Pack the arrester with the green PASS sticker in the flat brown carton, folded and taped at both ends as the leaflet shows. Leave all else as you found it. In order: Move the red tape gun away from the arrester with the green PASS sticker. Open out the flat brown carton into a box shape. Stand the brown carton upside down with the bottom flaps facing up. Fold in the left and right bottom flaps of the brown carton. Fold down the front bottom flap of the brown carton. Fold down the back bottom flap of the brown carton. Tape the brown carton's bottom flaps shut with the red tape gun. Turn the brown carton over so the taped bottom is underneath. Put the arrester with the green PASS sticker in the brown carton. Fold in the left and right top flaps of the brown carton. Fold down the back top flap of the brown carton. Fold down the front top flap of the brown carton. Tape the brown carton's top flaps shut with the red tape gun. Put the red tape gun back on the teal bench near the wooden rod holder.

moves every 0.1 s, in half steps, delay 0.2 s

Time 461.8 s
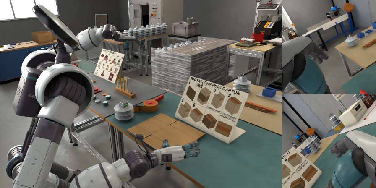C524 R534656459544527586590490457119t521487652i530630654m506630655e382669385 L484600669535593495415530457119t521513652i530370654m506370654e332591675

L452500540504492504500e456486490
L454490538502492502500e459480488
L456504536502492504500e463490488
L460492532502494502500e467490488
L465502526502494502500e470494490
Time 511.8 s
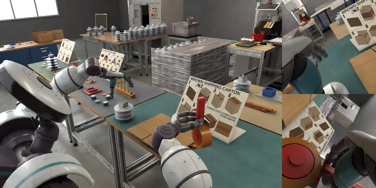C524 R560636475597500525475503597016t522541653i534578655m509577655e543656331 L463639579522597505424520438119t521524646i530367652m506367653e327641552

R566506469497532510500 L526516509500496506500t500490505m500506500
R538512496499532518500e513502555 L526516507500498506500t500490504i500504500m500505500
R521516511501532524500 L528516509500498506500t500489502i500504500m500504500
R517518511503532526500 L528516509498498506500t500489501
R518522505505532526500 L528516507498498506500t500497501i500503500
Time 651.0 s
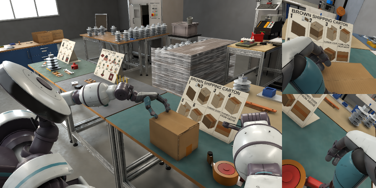C524 R604664438500600500566500575059t522519653i534597655m509598655e541604313 L520652529553563444422511438071t521488653i530397655m506397655e358641558

R498588500t500496500i500501500m500500501e506522506
R500570500i500501500m500501500 Lt491504500
R500540502 Lm499499501
R502516502
Lt492504499
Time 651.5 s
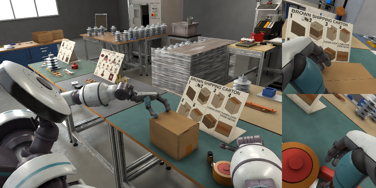C524 R603688438500600500566500575056t522520653i534596655m509596655e543611314 L520652529553563444422511438070t521488653i530397655m506397654e358641558

hold
hold
Rt500504500i500497500m500497500
Rt500505500i500495500m500495500
Ri500495500m500495500 Lt493504499m500499500
Rt500504500i500495500m500495500
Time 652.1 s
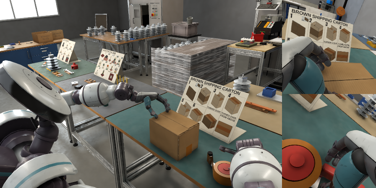C524 R603688438500600500566500575053t522521653i534594655m509595654e543611314 L520652529553563444422511438070t521488653i530397655m506397655e358641558

Ri500495500m500495500
Rt500503500i500495500m500495500 Lm499499500
Rt500503500i500495500m500495500
Rt500503500i500495500m500495500
Rt499504500i500495500m500495500
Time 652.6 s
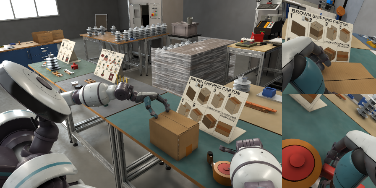C524 R603688438500600500566500575040t522527653i534586655m509586654e543611314 L520653529553563444422511438070t521487653i530397655m506397654e358641558

Ri500495500m500495500 Lt493504499
Rt500504500i500495500m500495500 Lm499499501
Rt500504500i500498500m500495500
Rt500504500i500501500m500501500 Lt494503499
Rt500504500
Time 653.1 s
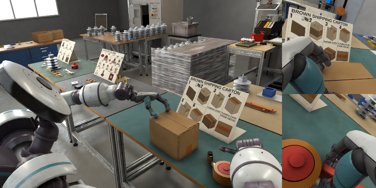C524 R603688438500600500566500575026t521532653i534578655m509578655e543611314 L520653529553563444422511438070t521488653i530397655m506397654e358641558

Rt500504500i500501500 Lt494503500
Rt500504500
Rt500504500
Rt500501500 Lm498499500
Rt500505499i499496499m500497499
Rt501513496i499492498m499493497
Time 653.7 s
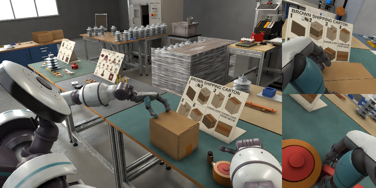C524 R603688438500600500566500575022t522538653i534580655m509580655e543611314 L520653529553563444422511438070t521487653i530397655m506397655e358641558

Rt502522493i499489497m499489496
Rt502523492i499488496m499490496
Rt502523492i498488496m499489496
Lm499499501
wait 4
R502500500
Lt495503499
hold
hold
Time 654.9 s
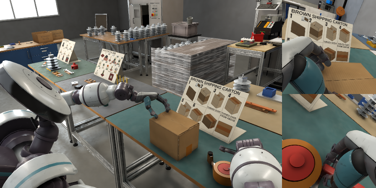C524 R603688438500600500566500575017t521541652i533577654m508577654e543611314 L520652529553563444422511439070t521487653i530397655m506397655e358641558

Lm500498500
R500486502494498494500
R496462508485498483500
R491440516477496473500 Lt494503500
R489432519474496469500
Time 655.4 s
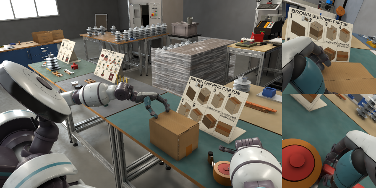C524 R603687438503600498565500576017t521540653i533577654m508577653e542611314 L520653529553563444422511438070t522488653i530397655m506397654e358641558

R489432519472496469500e506454540 Lm499498501
R485434523471496471500e506448546 Lt494503500
R481438525471496471500e505450550
R477442529474496469500e506460548 Lm498498501
R474448531474496469500e509482551
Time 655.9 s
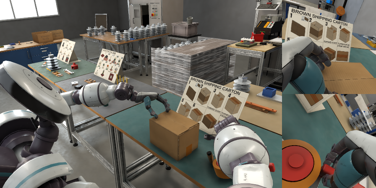C524 R601671441529593477563500578017t522540653i533577654m508577653e543602321 L520653529553563444422511438070t521487653i530397655m506397654e358641558

R470450531474496469500e509486553
R472456535476494469500m500491497e507480554
R474458539478488469500e503470554
R476464541477484471500e504480546 Lm499498500
R474468539479482471500e504494538
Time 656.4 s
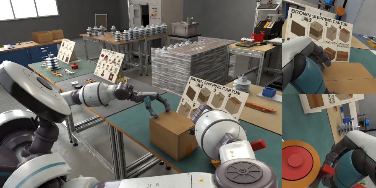C524 R596657448554575462559499581017t522540653i533578654m509576653e545595333 L520653529553563444422511439070t521487653i530397655m506397655e358641558

R470474537479482471500e506506534
R466476536481482471500e504498530
R464480536483482471500t499524491m500492497e500484536
R460482532484482469500
R461486528486480469500
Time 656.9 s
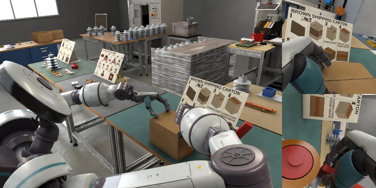C524 R589649457577551461545500589017t523540653i533578654m509576653e546593343 L520653529553563444422511439070t521487653i530397655m506397654e358641558

R465486524488478469500e506518506
R471484517489476471500e507526488
R478480509491472474500
R482474503493470476500
R480478497493470476500 Lt495502499
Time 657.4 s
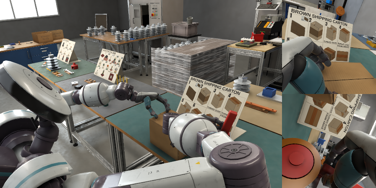C524 R581643463594522476525499597017t523541653i533578654m509577653e547594345 L520653529553563444422511439070t521488653i530397655m506397654e358641558

R480480495495470474500e497528442 Lm498498501
R478482491497470474500e498544430
R481484487499468480500t499522492i499487496e490534423
R481480485499466488500
R481480485498464496500 Lm499498501
